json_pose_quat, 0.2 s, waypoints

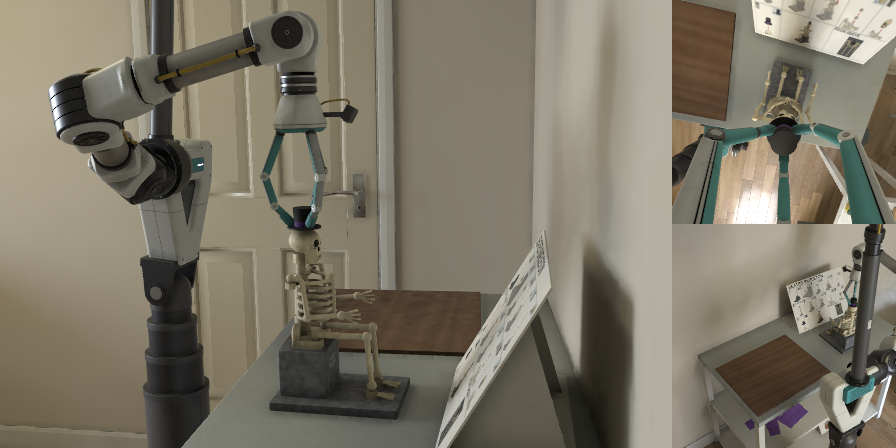R 504 -444 303, 1 0 -100, -23 -97 0, 27, tips 0 -20 198, 17 10 198, -17 10 198. Camera 897 -1583 485, -28 95 -16, 96 28 -3
{"arm": {"position": [0.504, -0.444, 0.303], "rotation": [0.001, 0.993, -0.114, 0.004], "gripper": 0.027, "thumb": [0.000, -0.020, 0.198], "index": [0.017, 0.010, 0.198], "middle": [-0.017, 0.010, 0.198]}}

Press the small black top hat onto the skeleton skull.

{"arm": {"position": [0.504, -0.445, 0.305], "rotation": [0.001, 0.993, -0.115, 0.001], "gripper": 0.012, "thumb": [0.000, -0.010, 0.196], "index": [0.003, 0.001, 0.194], "middle": [-0.004, 0.003, 0.194]}}
